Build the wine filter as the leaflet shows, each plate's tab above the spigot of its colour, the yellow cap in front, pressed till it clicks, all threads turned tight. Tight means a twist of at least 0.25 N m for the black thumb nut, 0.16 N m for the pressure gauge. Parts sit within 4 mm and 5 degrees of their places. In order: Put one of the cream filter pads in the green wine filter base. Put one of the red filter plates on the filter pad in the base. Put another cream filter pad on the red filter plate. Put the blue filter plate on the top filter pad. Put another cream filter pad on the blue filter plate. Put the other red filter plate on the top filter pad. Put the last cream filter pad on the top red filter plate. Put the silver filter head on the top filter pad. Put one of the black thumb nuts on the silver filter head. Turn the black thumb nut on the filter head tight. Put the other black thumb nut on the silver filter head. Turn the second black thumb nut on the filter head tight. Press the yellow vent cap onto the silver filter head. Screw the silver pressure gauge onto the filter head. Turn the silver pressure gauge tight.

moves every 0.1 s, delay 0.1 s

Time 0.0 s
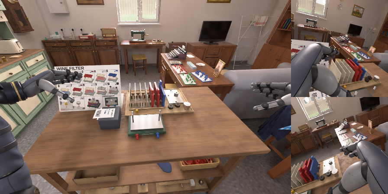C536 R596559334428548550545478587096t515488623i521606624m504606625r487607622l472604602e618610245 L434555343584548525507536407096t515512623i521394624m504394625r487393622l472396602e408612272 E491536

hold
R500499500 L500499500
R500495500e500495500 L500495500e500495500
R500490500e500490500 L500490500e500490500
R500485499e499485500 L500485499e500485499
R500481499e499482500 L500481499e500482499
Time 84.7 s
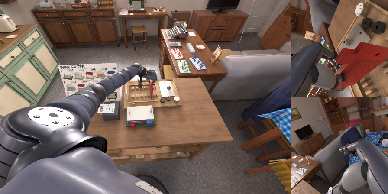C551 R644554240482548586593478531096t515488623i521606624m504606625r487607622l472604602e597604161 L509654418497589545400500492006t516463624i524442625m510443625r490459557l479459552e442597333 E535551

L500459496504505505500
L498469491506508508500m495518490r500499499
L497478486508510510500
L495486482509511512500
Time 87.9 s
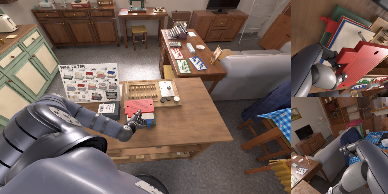C551 R644554240482548586593478531096t515488623i521606624m504606625r487607622l472604602e597604161 L490658346539503592501400503006t517463624i525442625m508443625r490457556l478458551e408595315 E535551

L499502499500501501500
hold
hold
L502502500500499501500
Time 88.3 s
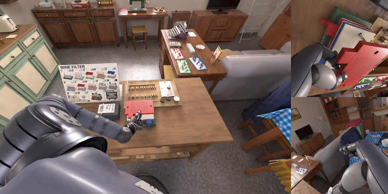C551 R644554240482548586593478531096t515488623i521606624m504606625r487607622l472604602e597604161 L490658346540504592502400503006t517463624i525442625m508443625r490457556l478458551e407595315 E535551

L503505500499499502500
L502507500
L500507500
L499505500
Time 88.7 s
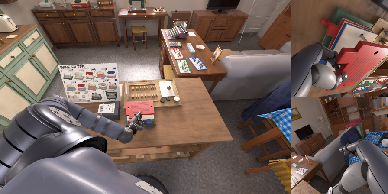C551 R644554240482548586593478531096t515488623i521606624m504606625r487607622l472604602e597604161 L491661346539505592504400504006t517463624i525442625m508443625r490457556l478458551e409597315 E535551

L500502501
hold
L502500499
L501500498
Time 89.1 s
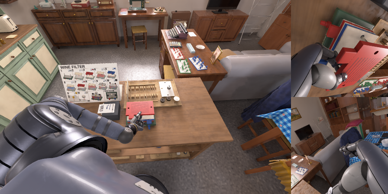C551 R644554240482548586593478531096t515488623i521606624m504606625r487607622l472604602e597604161 L491662346539505592504400504006t517463624i525442625m508443625r490457556l478458551e409597315 E535551

L500500498
L498500498t502466483m497517491
L498500499
L498500501
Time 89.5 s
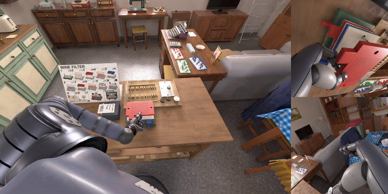C551 R644554240482548586593478531096t515488623i521606624m504606625r487607622l472604602e597604161 L491662345539505592504400504006t517463624i525442625m508443625r490457556l478458551e409597315 E535551

L499501502
L500502501
L501504499
hold
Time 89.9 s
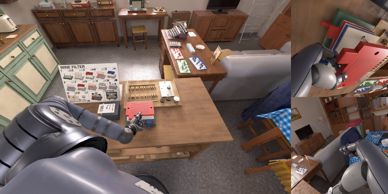C551 R644554240482548586593478531096t515488623i521606624m504606625r487607622l472604602e597604161 L491663346539505592504400504006t517463624i525442625m508443625r490457556l478458551e409598315 E535551

hold
hold
L500504500498500500500
L500508500496500500500
L500509500495500500500
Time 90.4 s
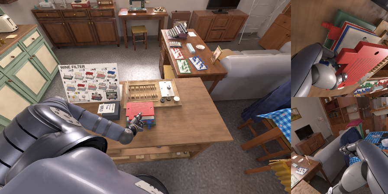C551 R644554240482548586593478531096t515488623i521606624m504606625r487607622l472604602e597604161 L491665345539507592504400506006t517463624i525442625m508443625r490457556l478458551e410598315 E535551

L500507500495500500500
L499504500
hold
hold
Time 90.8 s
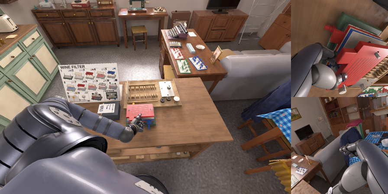C551 R644554240482548586593478531096t515488623i521606624m504606625r487607622l472604602e597604161 L491668346539512591504401512006t517463624i525442625m508443625r490457556l478458551e410598315 E535551

L500500499
Lt501474488i497512495m497514493
Lt500491497i499504499m499505498
Lt500501500i500499500m500499500
Lt500502500i500498500m501498500
L500500499t500502500i500497500m501497500
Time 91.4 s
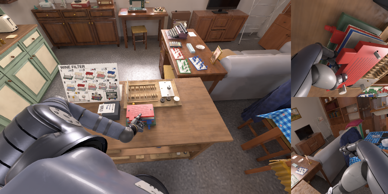C551 R644554240482548586593478531096t515488623i521606624m504606625r487607622l472604602e597604161 L491668345539512591504401512009t517465625i526440626m508441625r490457556l478458551e410598315 E535551

Lt500503500i500497500m501497500
hold
Lm500497500
Li500501500m500497500
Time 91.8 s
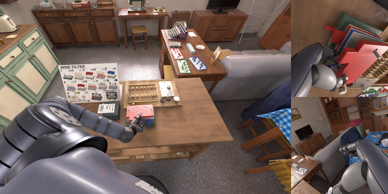C551 R644554240482548586593478531096t515488623i521606624m504606625r487607622l472604602e597604161 L491668345539512591504401512015t517468624i526437626m509439625r490457556l478458551e410598315 E535551

hold
L499501499m500497500
L497501491
L494500483499499499500m501497501
L494492483497496496500i500502499m500500501
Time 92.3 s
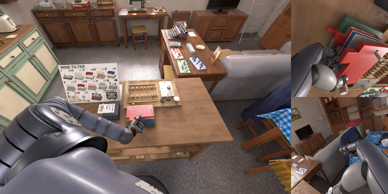C551 R644554240482548586593478531096t515488623i521606624m504606625r487607622l472604602e597604161 L490668341538513591503401512017t517468624i526437626m509436625r490457556l478458551e409598314 E535551

L494485491494492493500m500501500
L494481504492489490500
L494483513490488489500t499500500i499500500m499501500r500502503l500501503
L494485521490487488500m498501500r500503504
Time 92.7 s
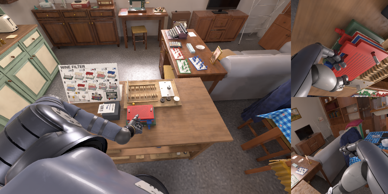C551 R644554240482548586593478531096t515488623i521606624m504606625r487607622l472604602e597604161 L486661342527519594488403523015t517468624i526439625m509437625r490458557l478458551e405593315 E535551

L493487524490487488500t498500500i498500500r500502506l501502506
L492488526490488489500l500501503
L492489526490488489500r500500503
L492490528490487489500r500500502l500500502
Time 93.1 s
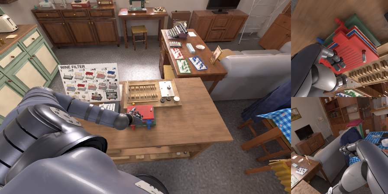C551 R644554240482548586593478531096t515488623i521606624m504606625r487607622l472604602e597604161 L483657352513530595467411532015t515468624i524438625m507438625r490460562l478460556e401584317 E535551

L491491529490487488500r500500502
L491492530490488488500r500500502
L491493530490488489500r500500502l500500502
L491494530490488489500
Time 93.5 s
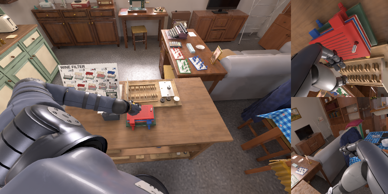C551 R644554240482548586593478531096t515488623i521606624m504606625r487607622l472604602e597604161 L479654365502542591446424537015t515468624i524438625m507438625r490460565l478460558e399576319 E535551

L491494531491487489500
L491495531490487489500l501501501
L491495531490488488500
L490496531490488488500
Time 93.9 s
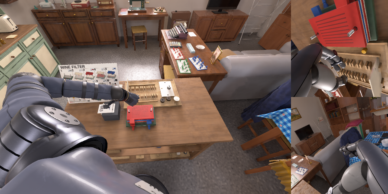C551 R644554240482548586593478531096t515488623i521606624m504606625r487607622l472604602e597604161 L474652378494555583428440535015t515468624i524438625m507438625r490460566l479461560e398572320 E535551

L490497531490488489500
L490497531490487489500
L491498531490487488500
L491498531490487488500
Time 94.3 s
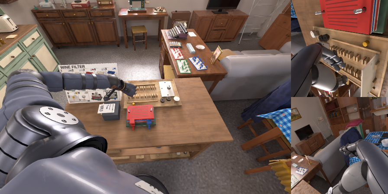C551 R644554240482548586593478531096t515488623i521606624m504606625r487607622l472604602e597604161 L470651391490568572413458527015t515468624i524438625m507438625r490460566l479461560e399570322 E535551

L491499530490488488500
L491500529490488489500
L491501529490487489500
L491503528490487488500
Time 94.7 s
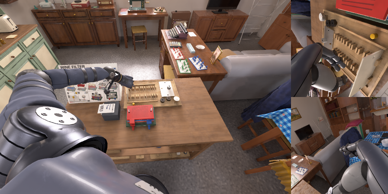C551 R644554240482548586593478531096t515488623i521606624m504606625r487607622l472604602e597604161 L466652403490580559404477515015t515468624i524438625m507438625r490460566l479461560e403574325 E535551

L491505526491487488500
L492508523491488489500
L493510520491488489500
L496511514492490491500
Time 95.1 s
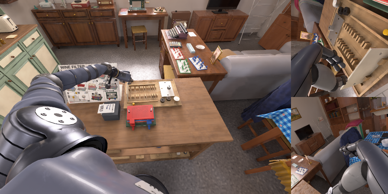C551 R644554240482548586593478531096t515488623i521606624m504606625r487607622l472604602e597604161 L463655413495589546400495499015t515468624i524438625m507438625r490460566l479461560e410581327 E535551

L497511508495493494500e512508505
L499506503
L499502501499499500500
hold
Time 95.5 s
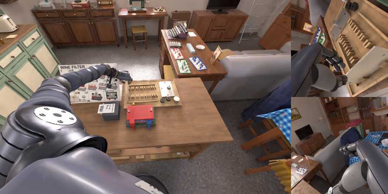C551 R644554240482548586593478531096t515488623i521606624m504606625r487607622l472604602e597604161 L462659415497591541400500492015t515468624i524438625m507438625r490460566l479461560e413583328 E535551

L500499500500500500500
L500500499
L500505500
L500511500
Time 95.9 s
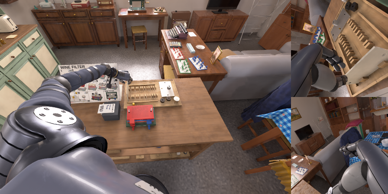C551 R644554240482548586593478531096t515488623i521606624m504606625r487607622l472604602e597604161 L462659415497591541400500492015t515468624i524438625m507438625r490460566l479461560e413584328 E535551

L500514499
L500514500
L500513500
L500512499
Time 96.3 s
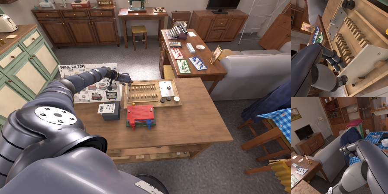C551 R644554240482548586593478531096t515488623i521606624m504606625r487607622l472604602e597604161 L462665415497591541400500493015t515468624i524438625m507438625r490460566l479461560e417588328 E535551

L499507500500499500500
hold
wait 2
Lt500495500i500504500m500505500
hold
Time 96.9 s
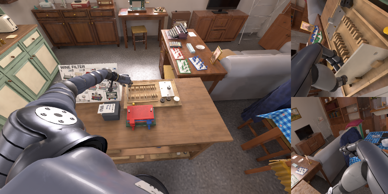C551 R644554240482548586593478531096t515488623i521606624m504606625r487607622l472604602e597604161 L462667415497591541400500492015t515468624i524438625m507438625r490460566l479461560e417589328 E535551

Lt500495500i500504500m500505500
Lt500495500i500504500m500505500
Lt500495500i500504500m500505500
Lt500495500i500504500m500505500
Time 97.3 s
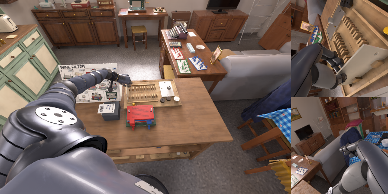C551 R644554240482548586593478531096t515488623i521606624m504606625r487607622l472604602e597604161 L462667415497591541400500492003t515462625i524444625m507444625r490460566l479461560e417589328 E535551

Lt500500499i500505500m499500500
Lt500495498i499501499m499503498
Lt501489496i499503498m499505497r500500498l500499498
Lt501483494i498505497m500508496r500500497l501500497
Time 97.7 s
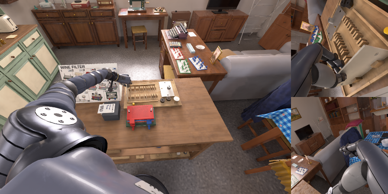C551 R644554240482548586593478531096t515488623i521606624m504606625r487607622l472604602e597604161 L462667415497591541400500492001t515462625i524446626m506446626r490460566l479461560e417589328 E535551

Li499506498l501500497
Lr500500497l501500497
Lr500500497
Ll500500498
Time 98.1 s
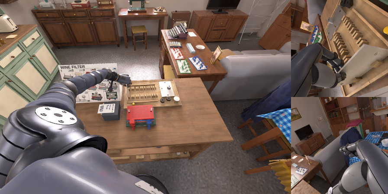C551 R644554240482548586593478531096t515488623i521606624m504606625r487607622l472604602e597604161 L462667415497591541400500492000t515460624i524446625m507446625r490460562l479461556e417589328 E535551

Lr500500497l500500498
L500494500
L500483500r500499497l500499498
L500469500
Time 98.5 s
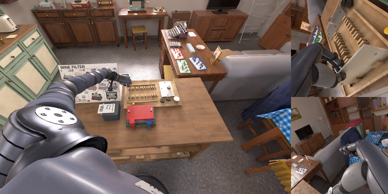C551 R644554240482548586593478531096t515488623i521606624m504606625r487607622l472604602e597604161 L462664415497591541400500492000t515460624i524446625m507446625r491460559l479460553e416587328 E535551

L500459499
L501456498501502501500r499499499l500499499
L502457497503505504500
L503465493506507507500
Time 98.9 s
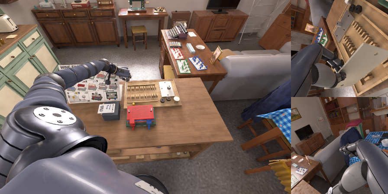C551 R644554240482548586593478531096t515488623i521606624m504606625r487607622l472604602e597604161 L462646414496590543400498495000t515460624i524446625m507446625r490459557l478459552e408577327 E535551

L506476488508510509500i498507497r500499499l500499499
L508486482509512510500
L509492479510513511500
L509496477510513511500
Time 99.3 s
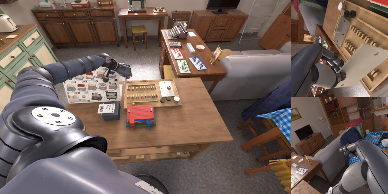C551 R644554240482548586593478531096t515488623i521606624m504606625r487607622l472604602e597604161 L465638408491582556402483510000t515460624i524446625m507446625r490458556l478458551e402569325 E535551

L510499476510513511500
L510500475510513511500
L511502474509513512500
L511503474509512512500
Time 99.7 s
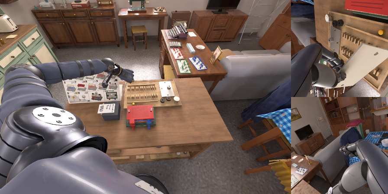C551 R644554240482548586593478531096t515488623i521606624m504606625r487607622l472604602e597604161 L469638398490571569410464524000t515460624i524446625m507446625r490458556l478458551e399566323 E535551

L511504473510512511500
L510505473510513511500
L510506472510513512500
L511506472510513512500
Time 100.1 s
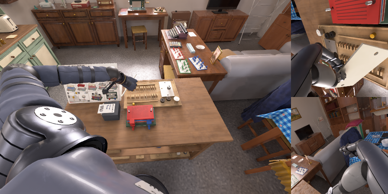C551 R644554240482548586593478531096t515488623i521606624m504606625r487607622l472604602e597604161 L474640387493559581423445533000t515460624i524446625m507446625r490458556l478458551e397566322 E535551

L511507472510512511500
L511508473510512511500
L510509472510513512500e504507502
L510509472510513512500
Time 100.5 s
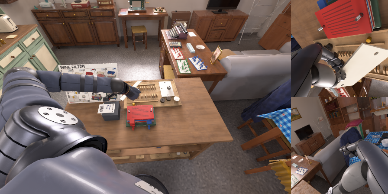C551 R644554240482548586593478531096t515488623i521606624m504606625r487607622l472604602e597604161 L479643375500546589441428536000t515460624i524446625m507446625r490458556l478458551e398569322 E535551

L510509473510512511500
L509510472510512512500
L509511472510513512500
L509511473510513512500
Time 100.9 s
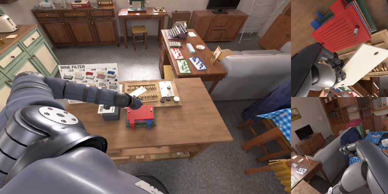C551 R644554240482548586593478531096t515488623i521606624m504606625r487607622l472604602e597604161 L483646363510533594461414534000t515460624i524446625m507446625r490458556l478458551e401575322 E535551

L509512474510512511500
L509513475510512511500
L508514475509512512500t502486495m498508496r500499499
L507515477509512512500
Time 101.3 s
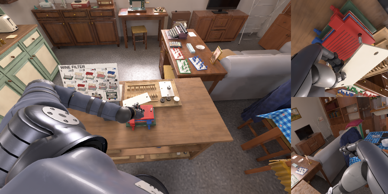C551 R644554240482548586593478531096t515488623i521606624m504606625r487607622l472604602e597604161 L488651353523522595482405526000t515460624i524446625m507446625r490458556l478458551e405584321 E535551

L506517480510512511500
L505517485509511510500
L503515490506508507500
L501509496503504504500
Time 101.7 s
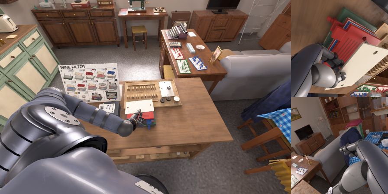C551 R644554240482548586593478531096t515488623i521606624m504606625r487607622l472604602e597604161 L490658346535514593499401516000t515460624i524446625m506446625r490457556l478458551e408591319 E535551

L500504499501502502500
hold
hold
hold
L501502500501499501500
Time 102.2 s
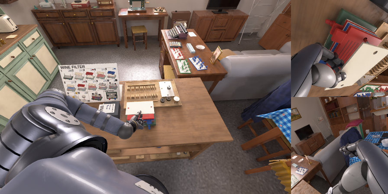C551 R644554240482548586593478531096t515488623i521606624m504606625r487607622l472604602e597604161 L490659346536514592501401515000t515460624i524446625m506446625r490457556l478458551e409592319 E535551

L501504500502499503500
L501506500502499503500
L501507500
L500507500499499500500
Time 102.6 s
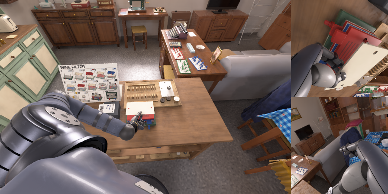C551 R644554240482548586593478531096t515488623i521606624m504606625r487607622l472604602e597604161 L491661346535513593504401512000t515460624i524446625m506446625r490457556l478458551e411595319 E535551

L500505500497500500500
L500503500497500500500t501486495m500507497
L500503500497500500500
L500504500497500500500
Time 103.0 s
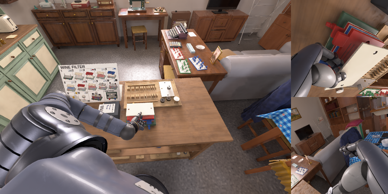C551 R644554240482548586593478531096t515488623i521606624m504606625r487607622l472604602e597604161 L491663346534517592504401516000t515460624i524446625m506446625r490457556l478458551e411595319 E535551

L500504501497500500500
L500504500497500500500
L500503500498500500500
hold
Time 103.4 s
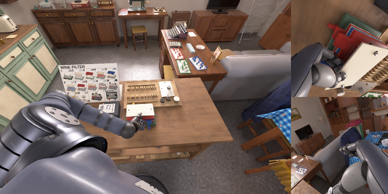C551 R644554240482548586593478531096t515488623i521606624m504606625r487607622l472604602e597604161 L491665346534520592504402520000t515460624i524446625m506446625r490457556l478458551e411594319 E535551

hold
L500500500
hold
Lt500490496i499505498m500505497
Lt500496499i500502499m500502499
Lt500501500i500499500m500499500
Lt500502500i500498500m500498500
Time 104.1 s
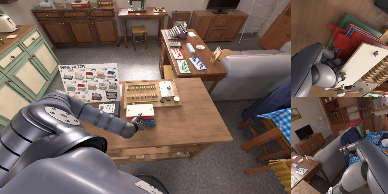C551 R644554240482548586593478531096t515488623i521606624m504606625r487607622l472604602e597604161 L491665346534521592504402520001t515461624i524445625m507446625r490457556l478458551e411594319 E535551

Lt500503500i500497500m500496500
Lt500504500i500496500m500495500
Lt500505500i500494500m500494500r500502504l501502502
Lt500504500r500501503l500501503
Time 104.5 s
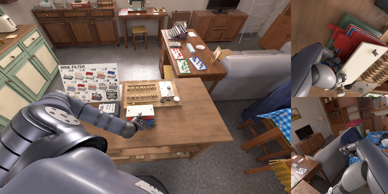C551 R644554240482548586593478531096t515488623i521606624m504606625r487607622l472604602e597604161 L491665346534521592504402520008t515465625i524441625m506441625r490457556l478458551e411594319 E535551

Lr500502507l501502506
Li500500501r500501504l500501504
Li500501500
Lm500498501r500500502l500500502
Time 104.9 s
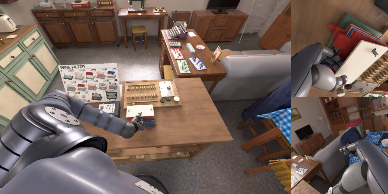C551 R644554240482548586593478531096t515488623i521606624m504606625r487607622l472604602e597604161 L491665346534521592504402520014t515468624i524437626m506439625r490460562l479461557e411594319 E535551

L499500499
L498501493m500497501r500500502
L497501486r500500502l500500502
L496494481m500500499r500500502
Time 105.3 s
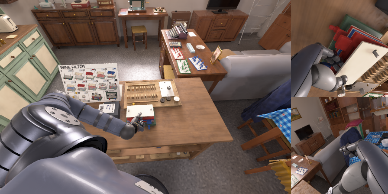C551 R644554240482548586593478531096t515488623i521606624m504606625r487607622l472604602e597604161 L490665343534521592504402520015t515468624i524438625m506437626r490460564l478461558e411595318 E535551

L495485479m500501499
L495475482
L497469487
L498473492
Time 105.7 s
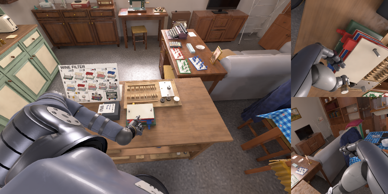C551 R644554240482548586593478531096t515488623i521606624m504606625r487607622l472604602e597604161 L489656335534521592504402521015t515468624i524438625m506438625r490460566l478461560e408592318 E535551

L499481495
L500490498
hold
hold
